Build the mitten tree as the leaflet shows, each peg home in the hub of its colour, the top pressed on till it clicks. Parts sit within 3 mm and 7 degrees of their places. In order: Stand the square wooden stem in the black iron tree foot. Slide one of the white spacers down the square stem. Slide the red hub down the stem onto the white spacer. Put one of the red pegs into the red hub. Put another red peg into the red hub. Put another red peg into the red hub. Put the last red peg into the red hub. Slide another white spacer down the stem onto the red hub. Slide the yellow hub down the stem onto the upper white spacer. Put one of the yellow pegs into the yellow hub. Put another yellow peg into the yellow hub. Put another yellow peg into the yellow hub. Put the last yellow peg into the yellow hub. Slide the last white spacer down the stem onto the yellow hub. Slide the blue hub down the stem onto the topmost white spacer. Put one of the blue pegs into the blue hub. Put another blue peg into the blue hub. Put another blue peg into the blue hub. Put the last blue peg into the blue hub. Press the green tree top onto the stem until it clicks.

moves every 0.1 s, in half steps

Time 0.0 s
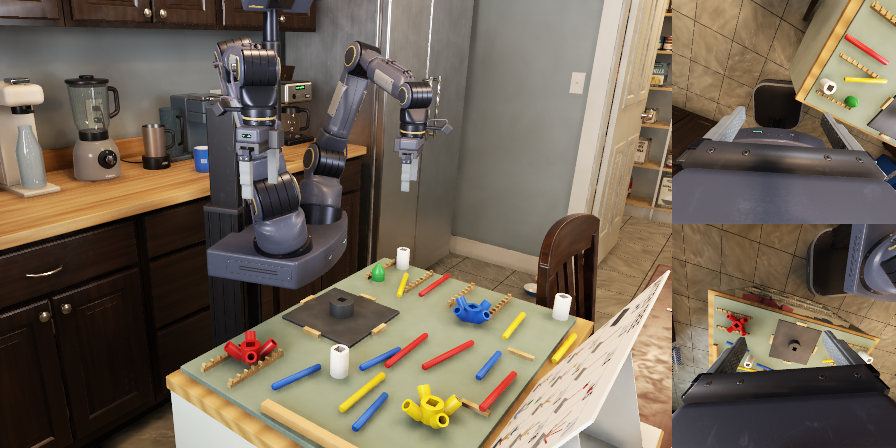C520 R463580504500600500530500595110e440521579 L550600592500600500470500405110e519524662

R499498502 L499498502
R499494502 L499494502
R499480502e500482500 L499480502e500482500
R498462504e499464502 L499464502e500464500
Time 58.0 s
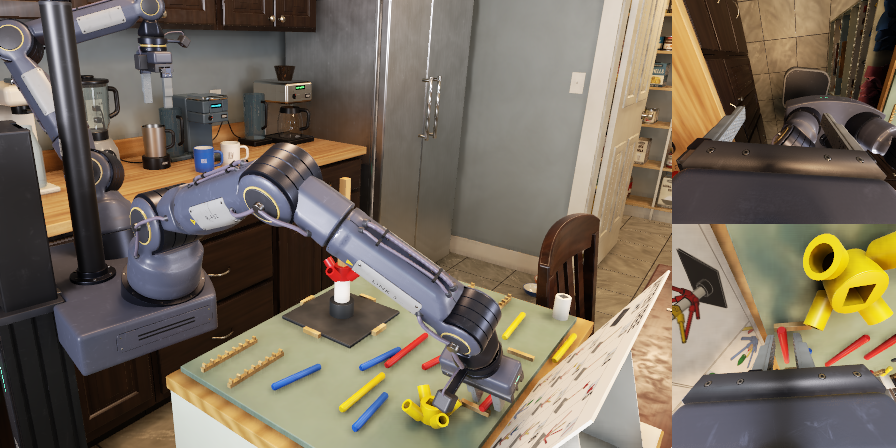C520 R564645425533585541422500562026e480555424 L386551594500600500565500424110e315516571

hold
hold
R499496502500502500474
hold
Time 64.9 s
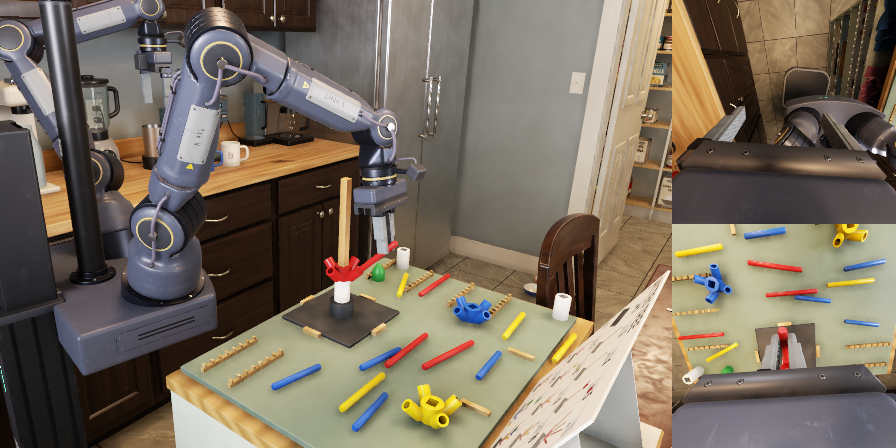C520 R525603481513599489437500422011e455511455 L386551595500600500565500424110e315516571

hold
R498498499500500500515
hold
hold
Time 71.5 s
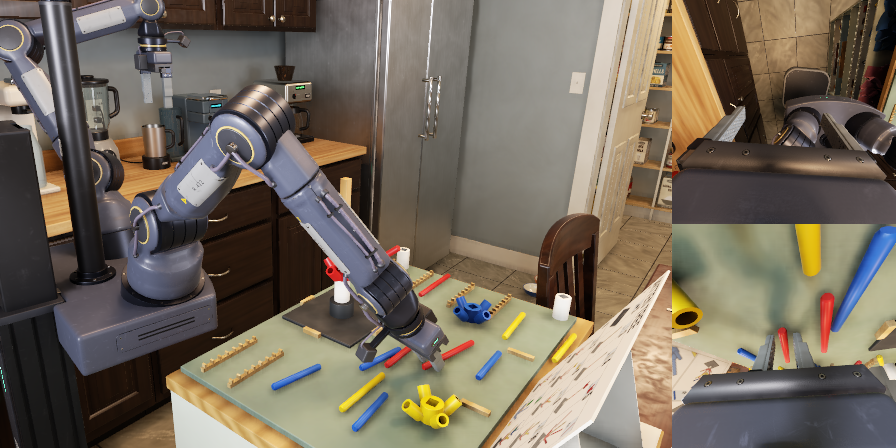C520 R546646454545582536438500579026e471536429 L386551594500600500565500424110e315516571

R499498502
hold
hold
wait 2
R498492499
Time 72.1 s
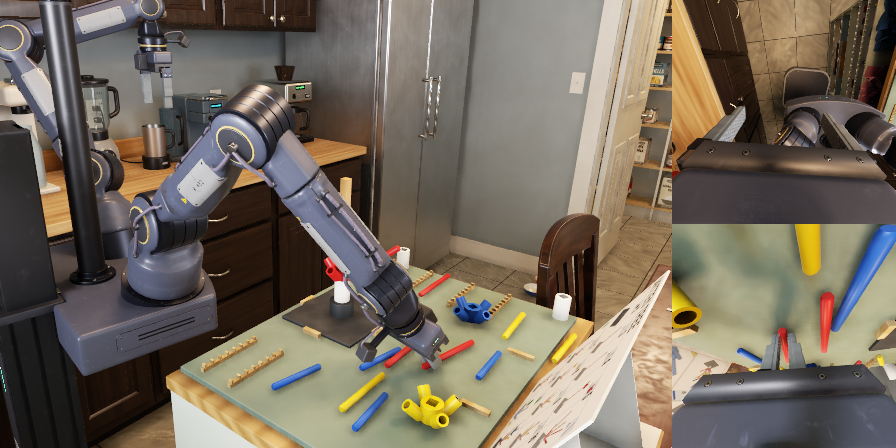C520 R546646454545582536438500579011e471536429 L386551594500600500565500424110e315516571

R498486499
R497476501
R496466503498502499500
R488452501496508503500
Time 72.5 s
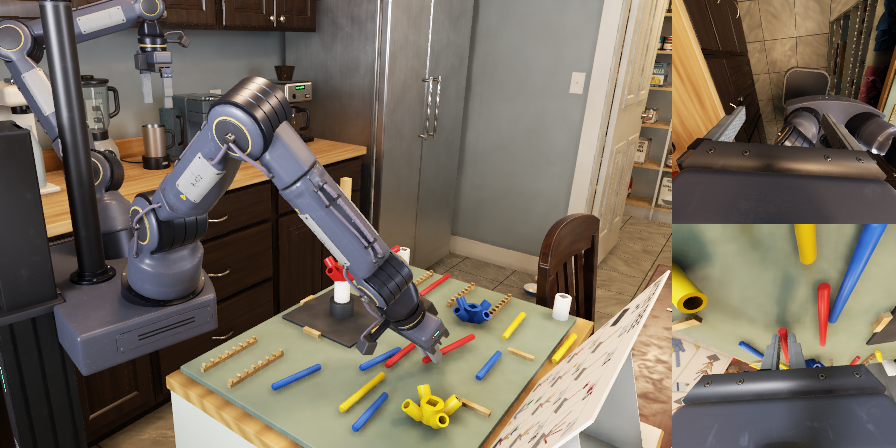C520 R546641454545582535439500579011e469533431 L386551594500600500565500424110e315516571

R475442500494516508500
R455434503493524512500
R435428507492528516500
R426432511491530518500
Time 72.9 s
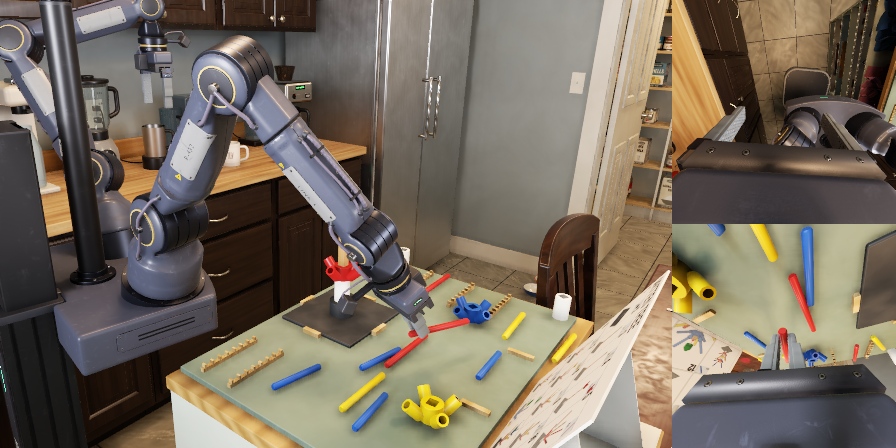C520 R537628455543587524452500588011e460518444 L386551594500600500565500424110e315516571

R425438514492530516500
R428446516493528517500
R432452518494526515500
R429452523495526518500
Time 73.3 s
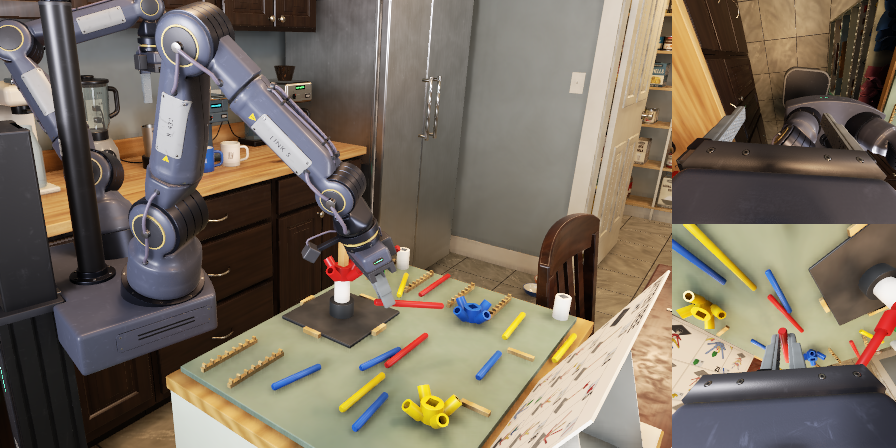C520 R522616458537592511471500596011e445508456 L386551595500600500565500424110e315516571

R425450531495528518500
R420448539496532520500
R420450544498532521500e424488528
R421452551499532520500e430492529
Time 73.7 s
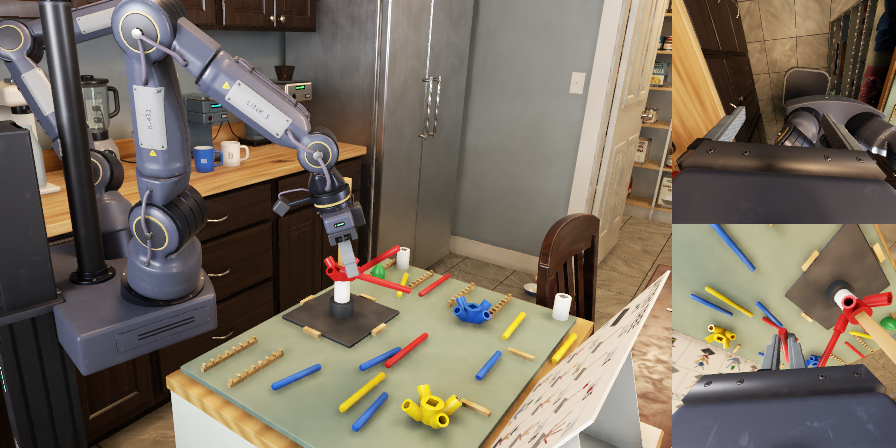C520 R507606466526596502493500600011e427504461 L386551595500600500565500424110e315516571

R421454560500532521500
R425456569502532522500
R429460575504534522500
R436466582504534522500
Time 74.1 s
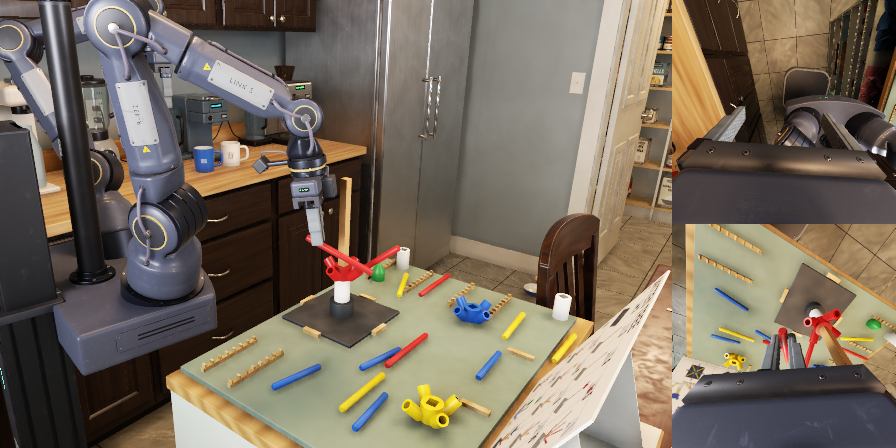C520 R491597480513599498517500599011e416503465 L386551595500600500565500424110e315516571

R442468589505532521500
R451474594508530520500e513498500
R456480601509532521500e533498497
R467488605509534521500e558498488
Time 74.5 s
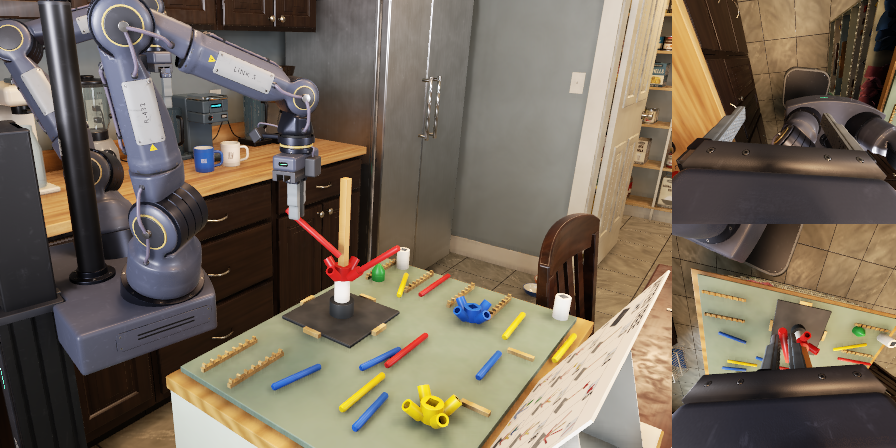C520 R481592496500600499537501593011e417503465 L386551595500600500565500424110e315516571

R477494608510532519500
R489504598511528517500
R500512586512526515500
R509516559511520510500
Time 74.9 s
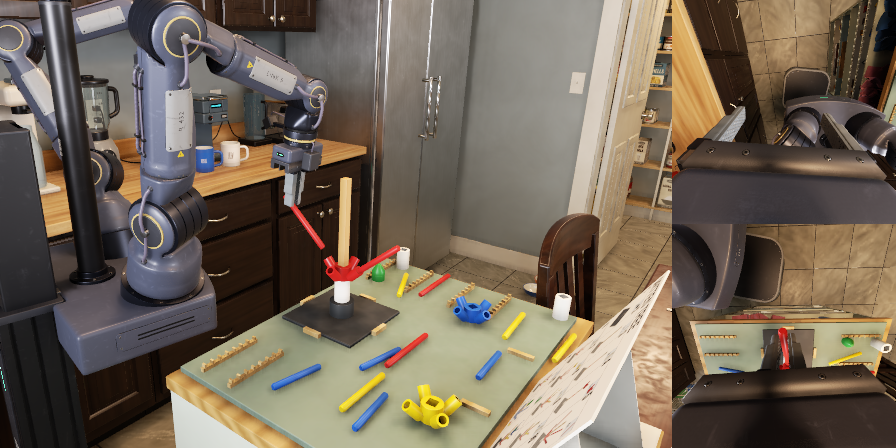C520 R478592519487599507558502581011e439506457 L386551595500600500565500424110e315516571

R513516532508512506500
R509512514505508503500
R505508503
hold
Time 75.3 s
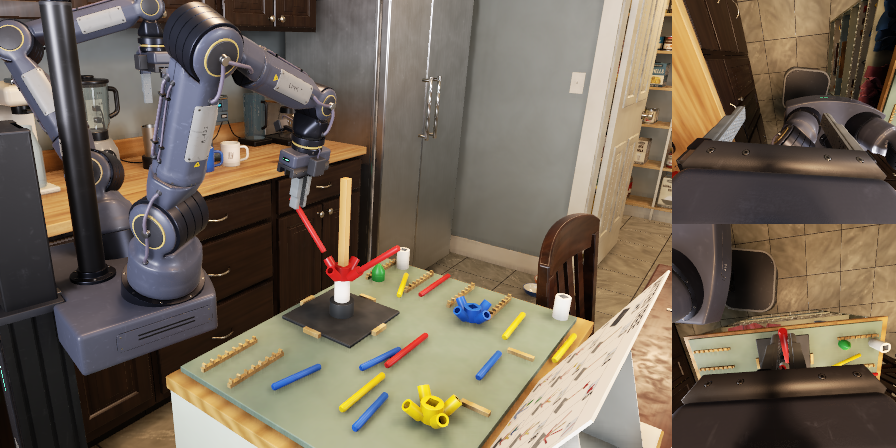C520 R480595523485598512564500577011e450510454 L386551595500600500565500424110e315516571

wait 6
R499500497
hold
R499500497
hold
hold
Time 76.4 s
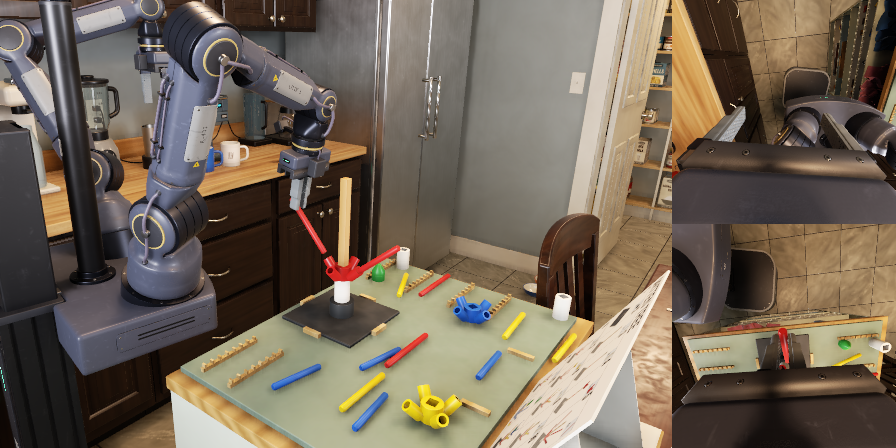C520 R480595523485598512564500577011e450510454 L386551595500600500565500424110e315516571

R500498496
R500498491
R499498486502500501500
R499496481
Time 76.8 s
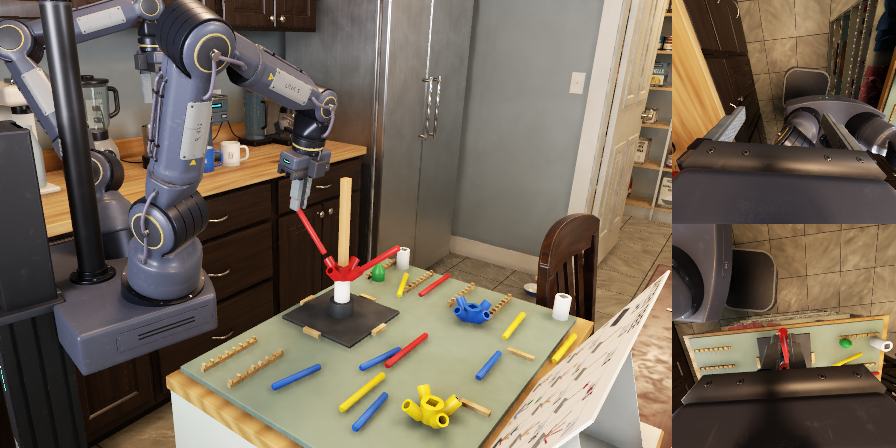C520 R480595521485598513564500577011e447509455 L386551595500600500565500424110e315516571

R500496478
R501498480
R502500483502500501500
R505504487
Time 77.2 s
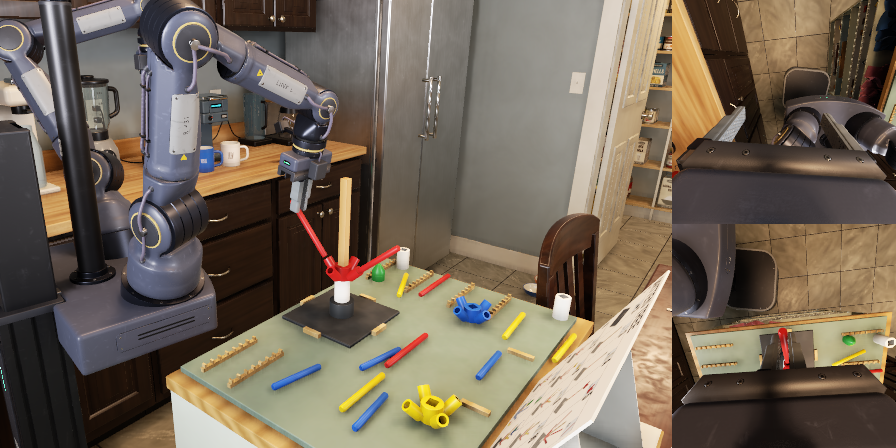C520 R481595517484598514564499577011e440506457 L386551595500600500565500424110e315516571

R505506491
R506510492
R509512491
R513516489
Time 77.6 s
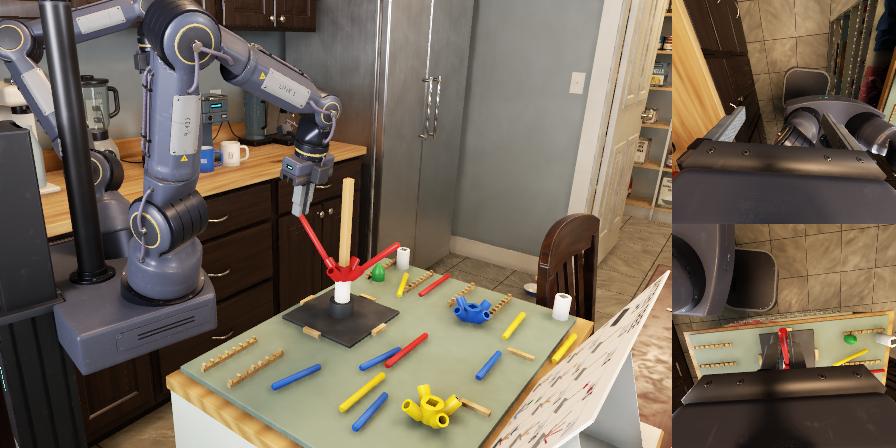C520 R482596516484598514564499577011e442507457 L386551595500600500565500424110e315516571

R515520485498500499500
R518524483
R518522483
R515516485
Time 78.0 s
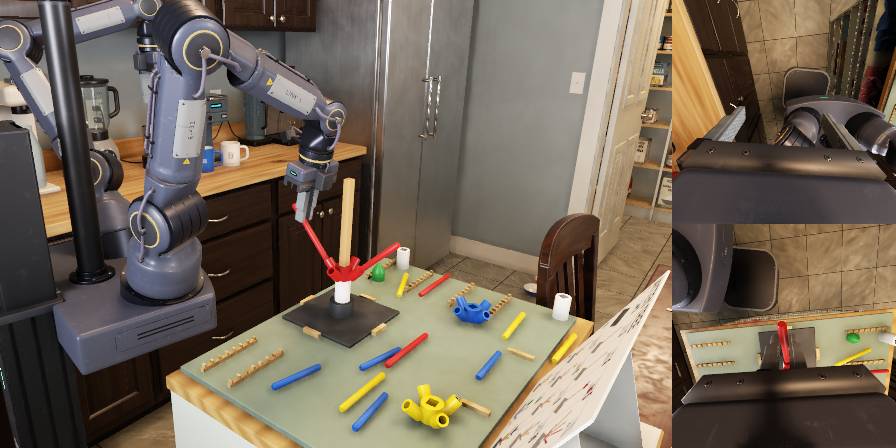C520 R484599514483597514564500577011e445508455 L386552595500600500565500424110e315516571

R510512489
hold
hold
hold
R504504493
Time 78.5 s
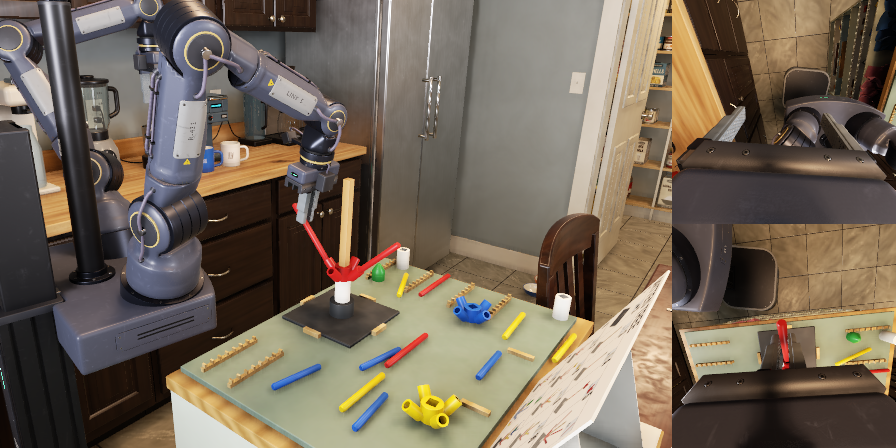C520 R484600514483598514564500577011e446508455 L386552595500600500565500424110e315516571

R502500496
R496494500
R490486506
R485480512
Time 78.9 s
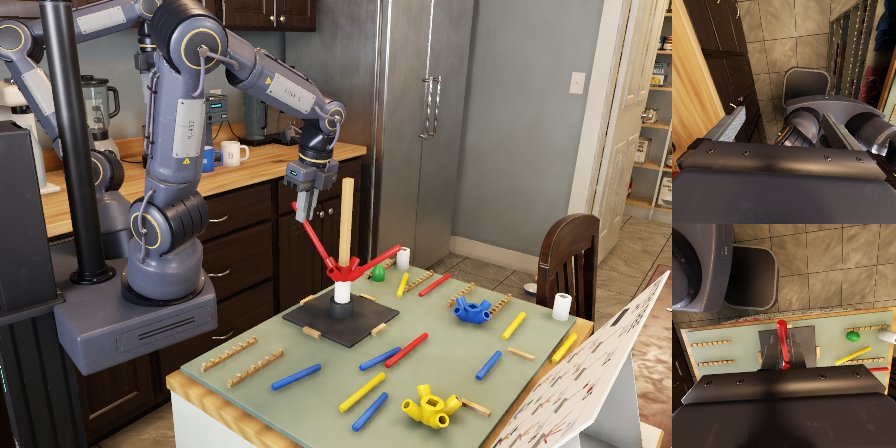C520 R483598514484598513564500577011e444507456 L386551595500600500565500424110e315516571

R481478515
R484480517
R487486520
R492496523
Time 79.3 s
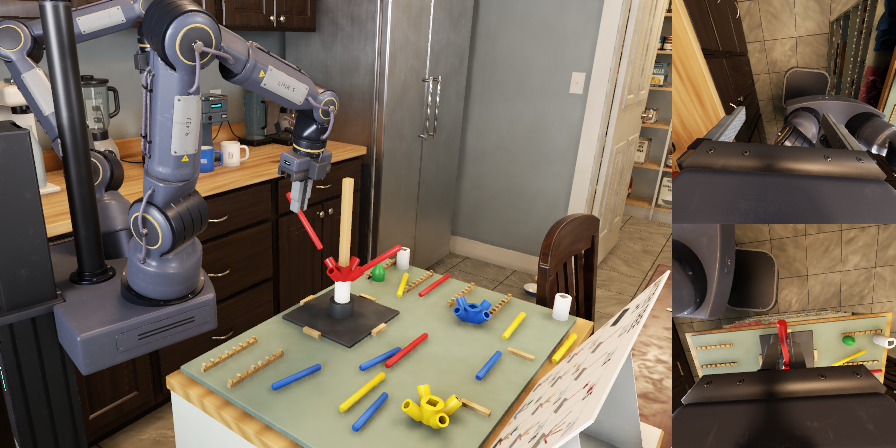C520 R481595518484598513564500577011e442507457 L386551595500600500565500424110e315516571

R497502523498500499500e550520479
R500502518
R501502512
hold
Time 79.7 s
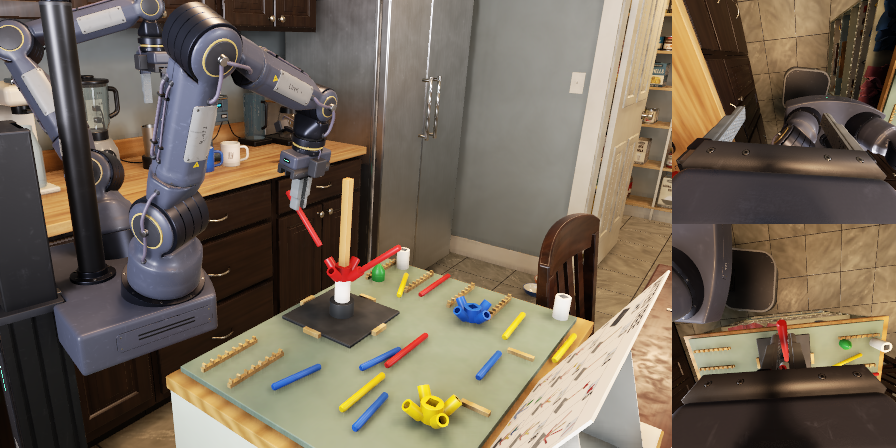C520 R480595522485598512564500577011e450510453 L386551595500600500565500424110e315516571

hold
R498500499
hold
hold
R500502496
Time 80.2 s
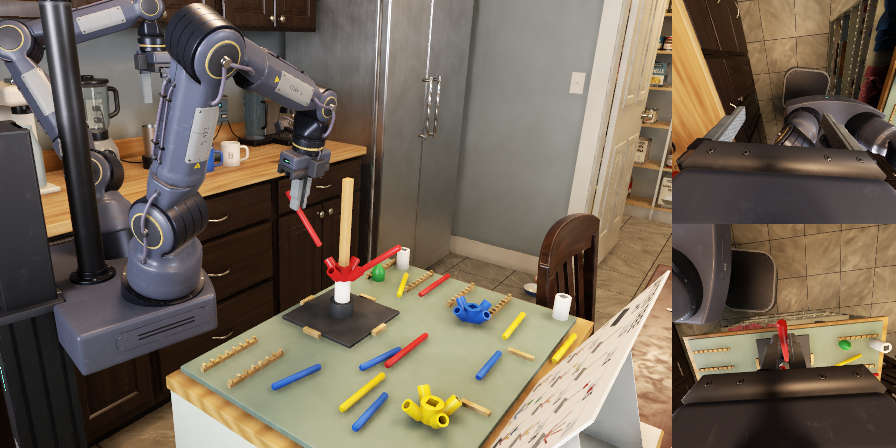C520 R480595523485598512564500577011e451510453 L386551595500600500565500424110e315516571

R502504492
R504506488503498499500
R505508487503496499500
R506510489
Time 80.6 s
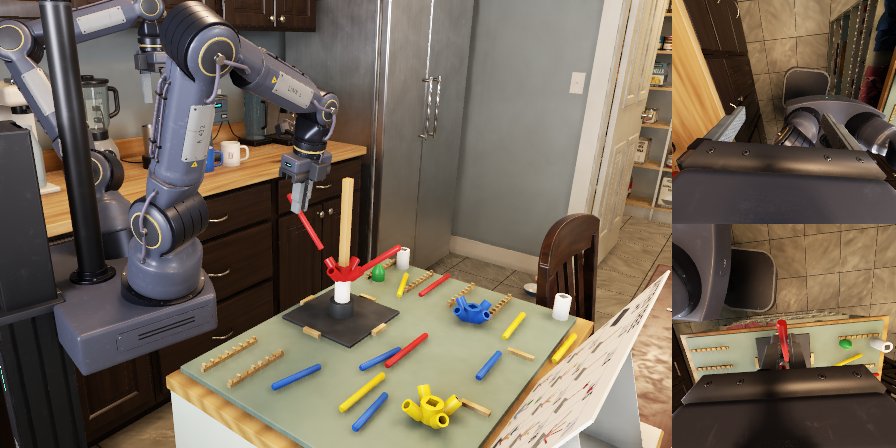C520 R481597521485598513563499578011e449509453 L386551595500600500565500424110e315516571

R506508494501498498500
R502504496
R499500497
hold
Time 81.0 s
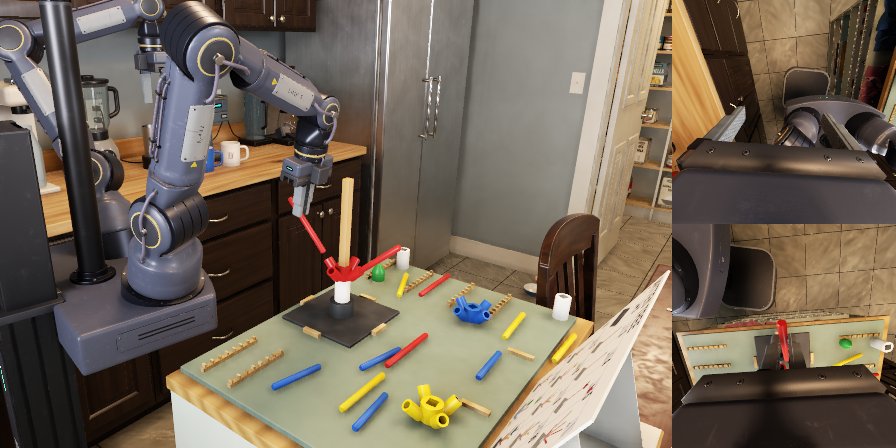C520 R482598520485598514562498579011e449510453 L386551595500600500565500424110e315516571

hold
hold
R500498496
R499498493502500501500
R502498488
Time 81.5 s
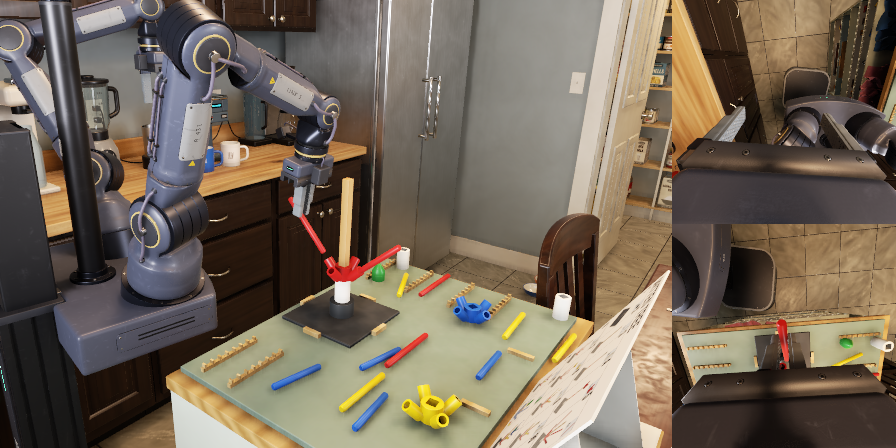C520 R482598519485598514562498579011e447509454 L386551595500600500565500424110e315516571

R502496483
R504496480
R504498480
R504502484
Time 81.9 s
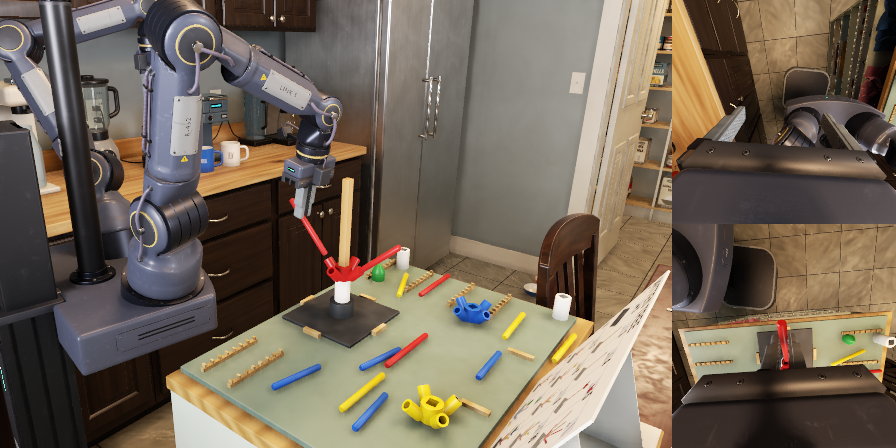C520 R483597516485598514562498579011e442507457 L386551595500600500565500424110e315516571

R505504487
R505506491
R506506494
R505506496
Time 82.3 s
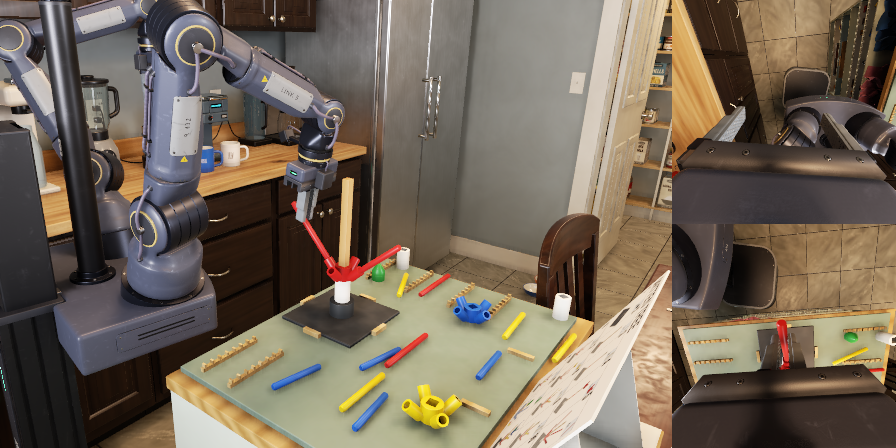C520 R484599514485598514562498579011e442507456 L386551595500600500565500424110e315516571

R505506496
hold
R501502498
hold
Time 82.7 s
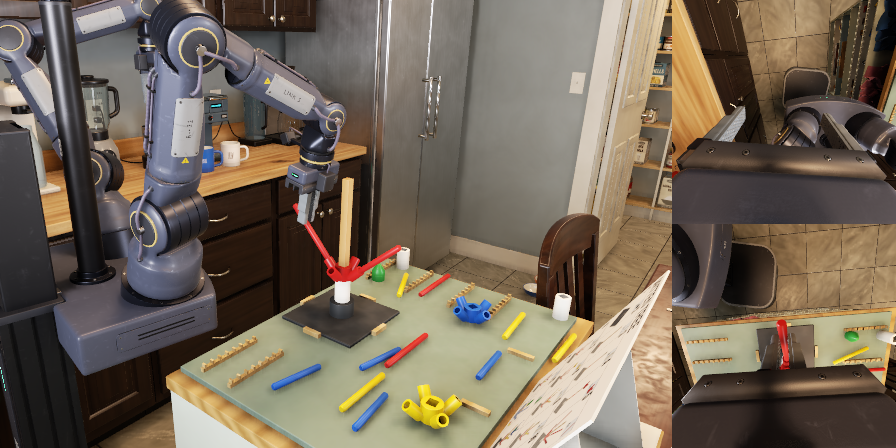C520 R485599513485598514562498579011e444507456 L386551595500600500565500424110e315516571

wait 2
R499500497
R502504496
R506508494
R508510493
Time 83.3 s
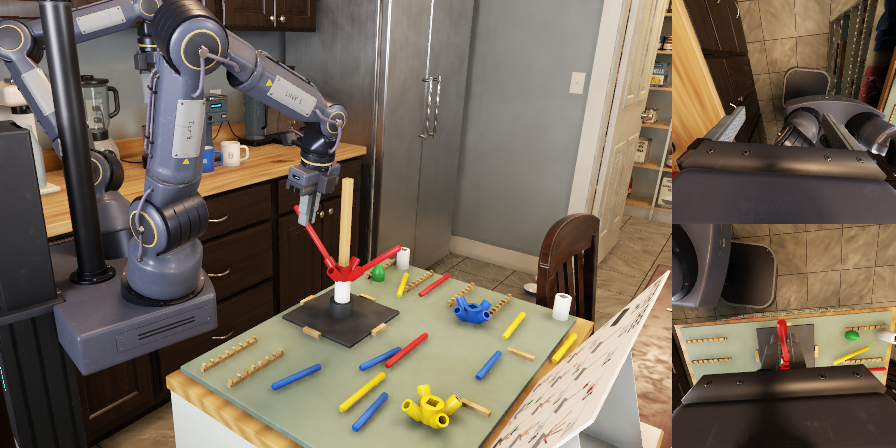C520 R485601513485598514562498579011e445508455 L386551595500600500565500424110e315516571

R509512491
R509512491
R506508494
R502504496
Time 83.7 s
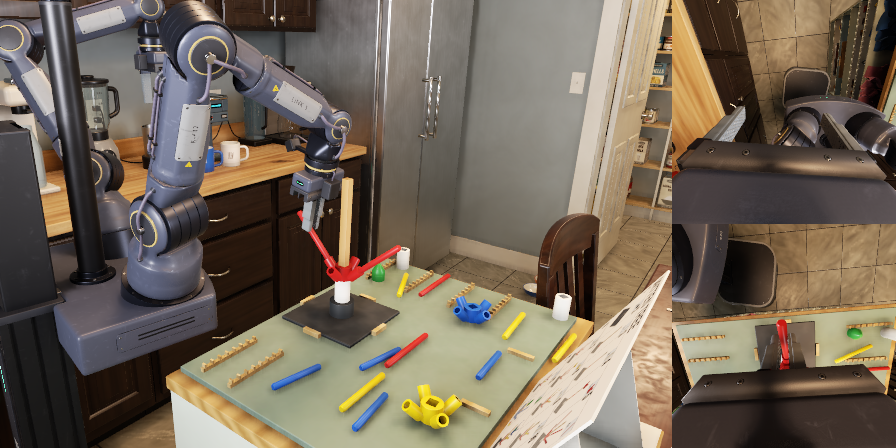C520 R487603511485598514562498579011e448509453 L386551595500600500565500424110e315516571

R501502498
hold
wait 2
R498500499500500500515
hold
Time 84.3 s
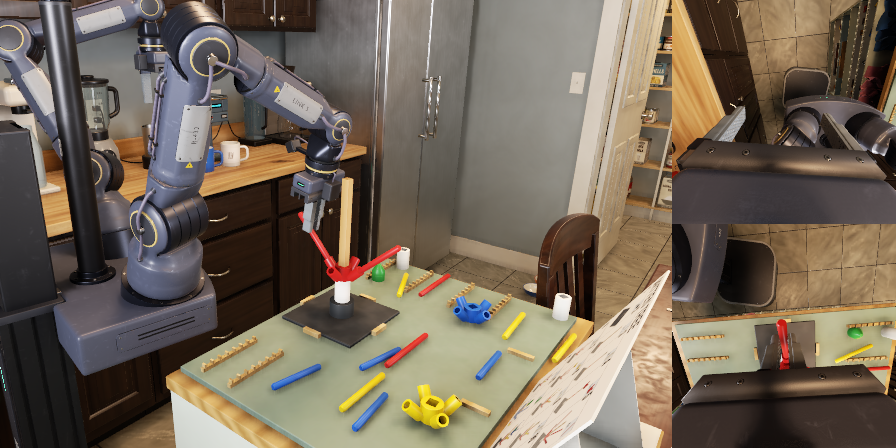C520 R488603511485598514562498579011e448510453 L386551595500600500565500424110e315516571

hold
R498498499
hold
hold
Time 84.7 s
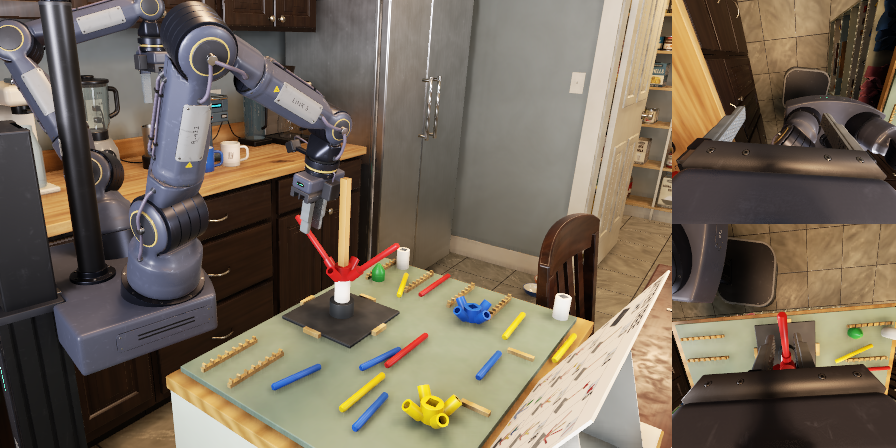C520 R487603511485598514562498579026e448510453 L386551595500600500565500424110e315516571

R499496497
R501492498
R502484496
R502474496
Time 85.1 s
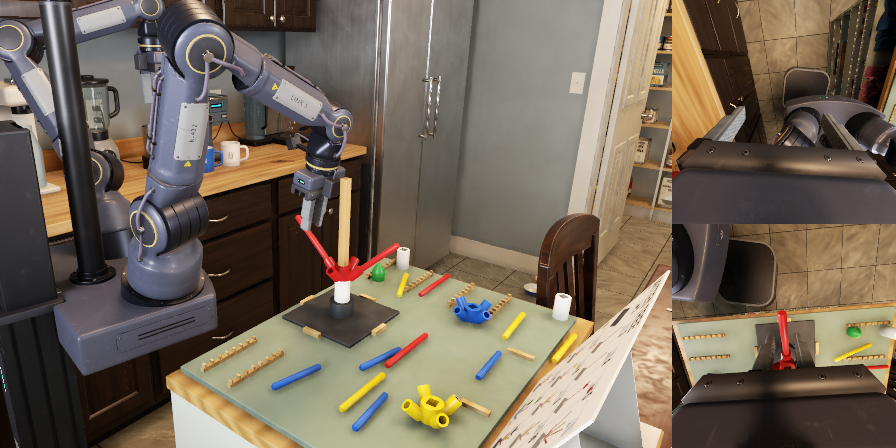C520 R488602511485598514562498579026e447509454 L386551595500600500565500424110e315516571

R505462496498502499500
R508456497497508496500
R508460506494516494500
R511468522491522491500
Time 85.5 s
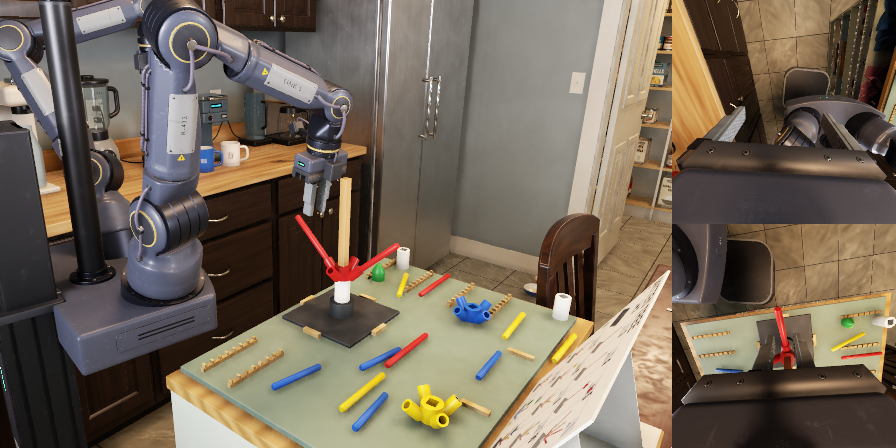C520 R490593511489599512568499573026e440506458 L386551595500600500565500424110e315516571

R521480529488526489500e554524467
R532492528486530488500
R545502522488532489500
R553510515485532490500
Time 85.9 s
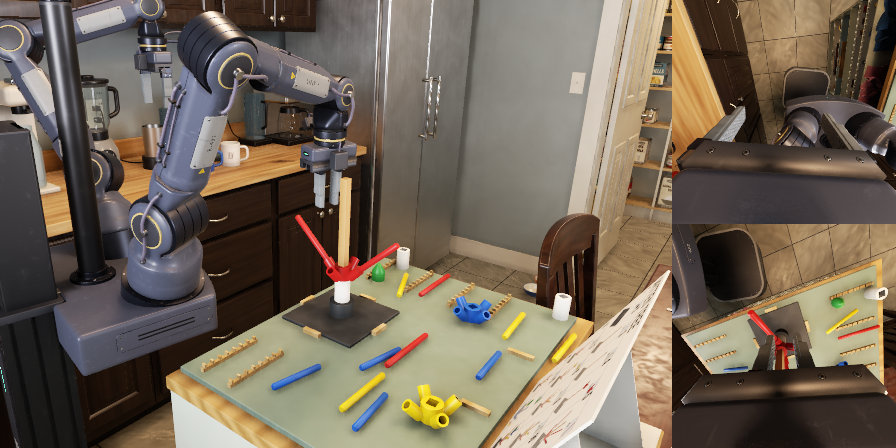C520 R496591517497600505580499560026e456513450 L386551595500600500565500424110e315516571

R556514505483532489500
R556514496483532489500
R556514484484534492500
R555516477483534493500
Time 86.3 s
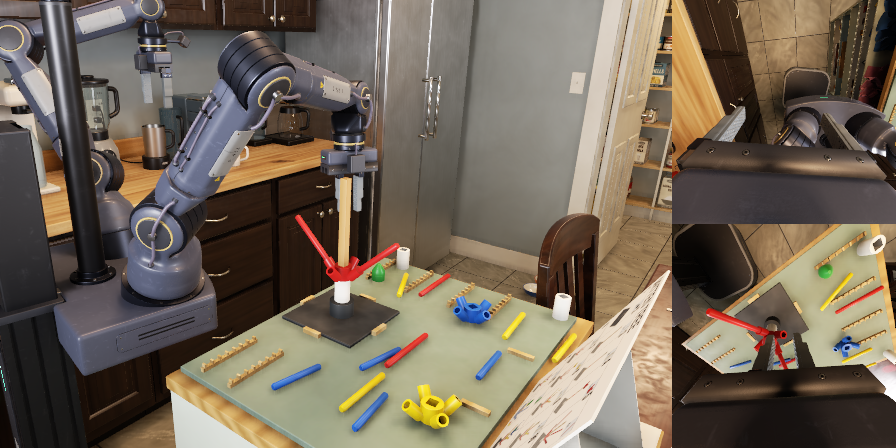C520 R508594516504600493592500539026e469520453 L386551595500600500565500424110e315516571

R555518473483534493500e545526517
R553520469482532495500e543528516
R550522465482532495500e539526516
R549522463481532497500
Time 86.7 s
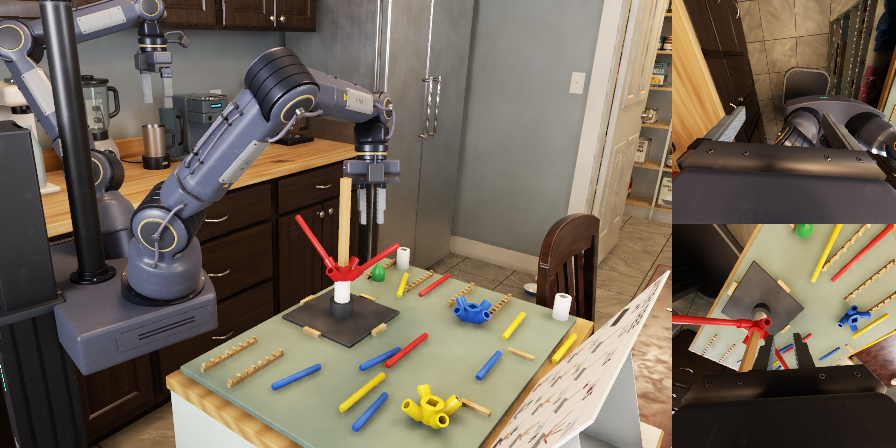C520 R521600509503597477599500513026e478525457 L386551595500600500565500424110e315516571

R548524460481532497500
R546528456482532500500
R544530451482534500500
R543534448484534501500e536538510
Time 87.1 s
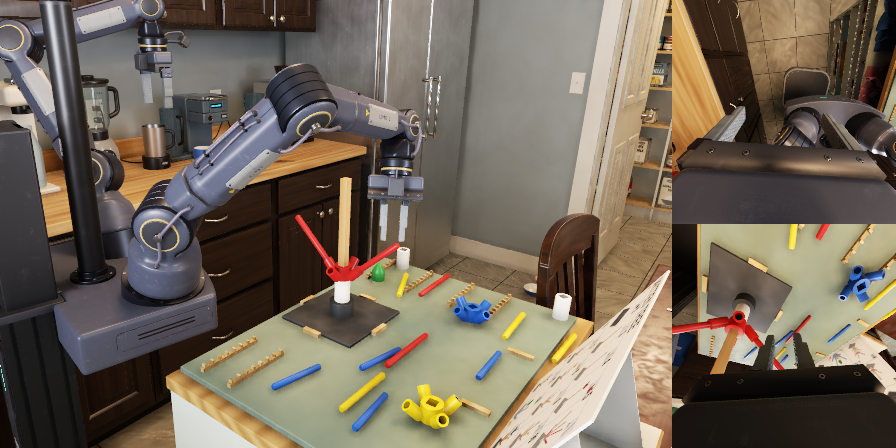C520 R531606499495593465599501488026e485531461 L386551595500600500565500424110e315516571

R541538447484532501500
R539544444485534503500
R534546444485534503500
R530552439486534506500
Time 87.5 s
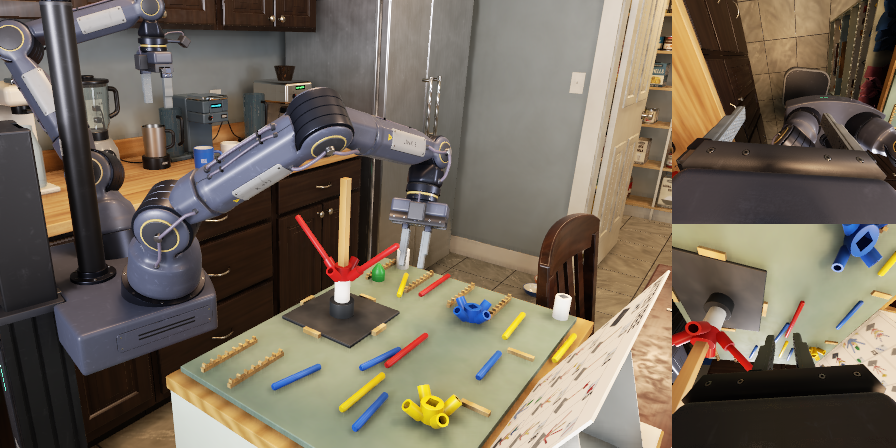C520 R538614489484589458594501467026e493540462 L386551595500600500565500424110e315516571

R526560439486532506500
R518568440486534506500e528548510
R512568447488532505500
R505562460491526504500
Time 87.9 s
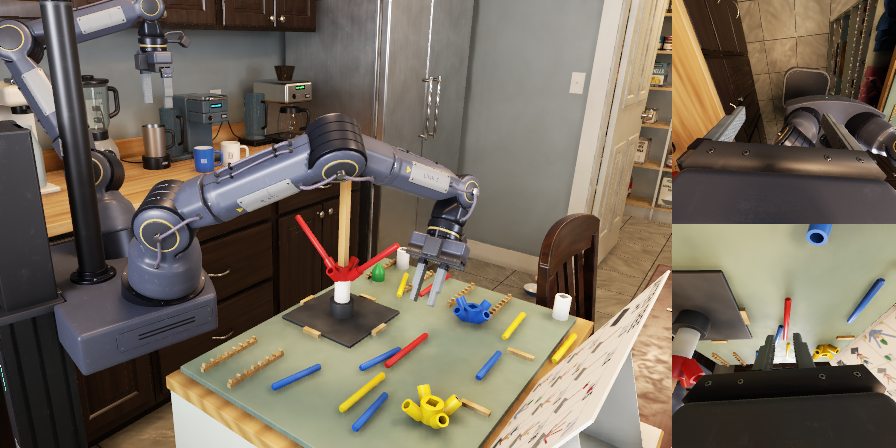C520 R543630476468583455582501443026e499550464 L386551595500600500565500424110e315516571

R499550472494520503500
R498530487497512501500
R496514498
R497504501500502500500
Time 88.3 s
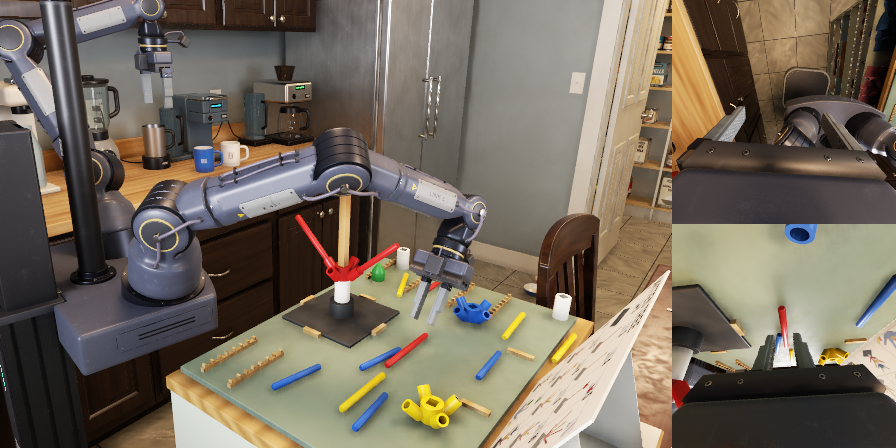C520 R543636474463582456577501437026e502556464 L386551595500600500565500424110e315516571

hold
hold
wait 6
R496500500
R496506500498500499500
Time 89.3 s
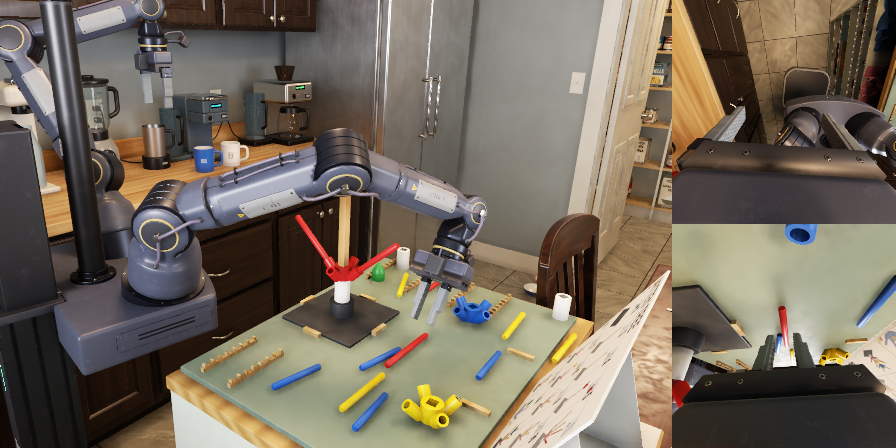C520 R543636474463582456577501436026e502556464 L386551595500600500565500424110e315516571

R498514499
R498522499
R496528498
R496530498
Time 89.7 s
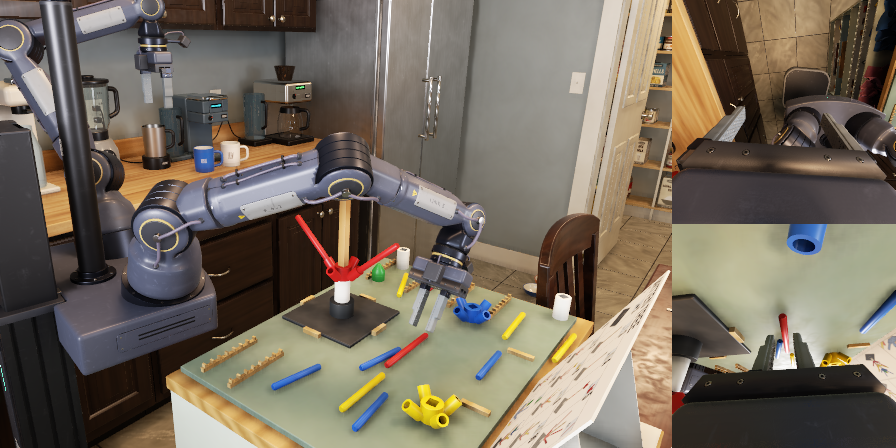C520 R543640473463582456577500436026e503558465 L386551595500600500565500424110e315516571

R498526499
R498520499
R498512499
R498506499
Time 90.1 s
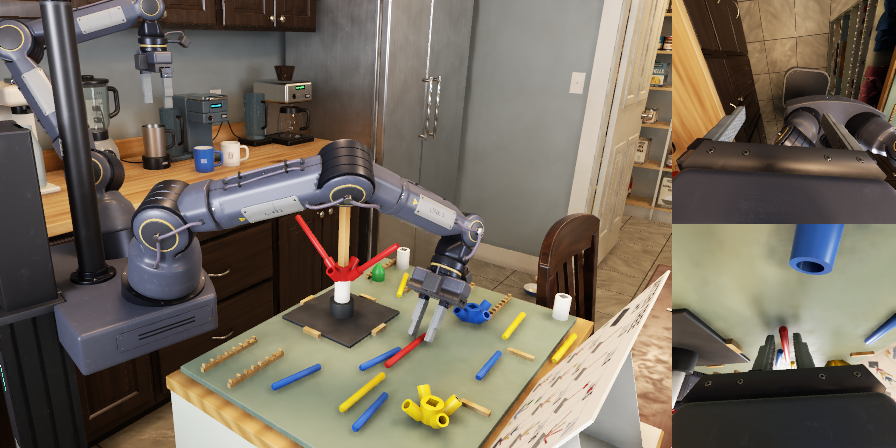C520 R543645473463582456577500436026e504561465 L386551595500600500565500424110e315516571

hold
hold
R497498501498498499474
hold
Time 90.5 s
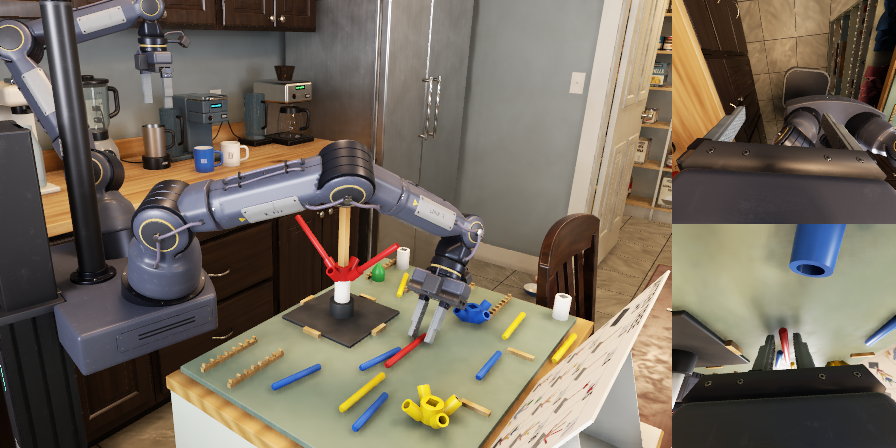C520 R543646473463582455577500437026e504561466 L386551595500600500565500424110e315516571

R498498499501500498500
hold
R498498499
hold
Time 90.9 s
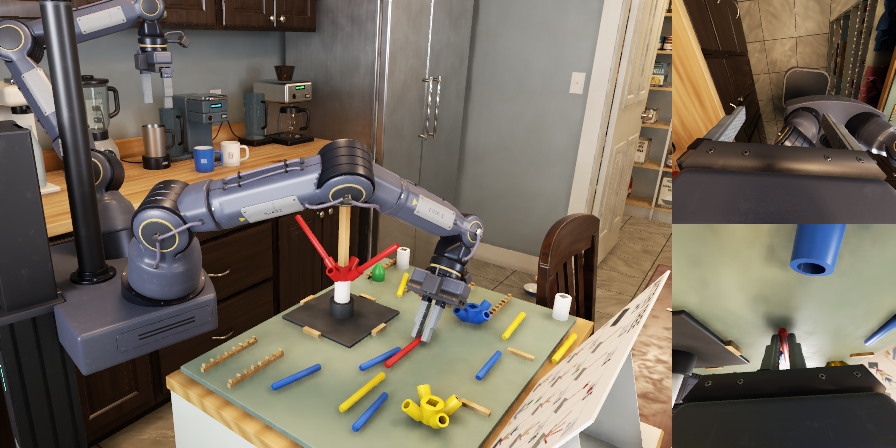C520 R543646473464582455577499437011e503561465 L386551595500600500565500424110e315516571

hold
hold
R498494499
R498486499
R497476501
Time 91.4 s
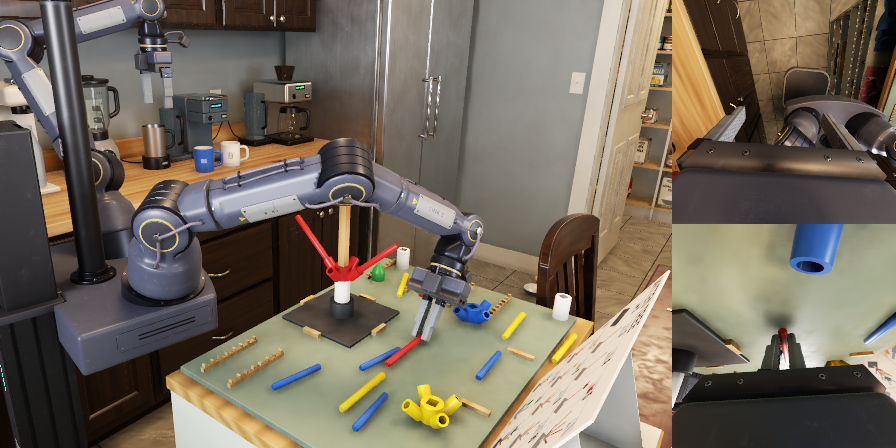C520 R543645473464582455577499437011e503560465 L386551595500600500565500424110e315516571

R497466501
R499452502506500497500
R499436502512500490500
R501420503520500483500
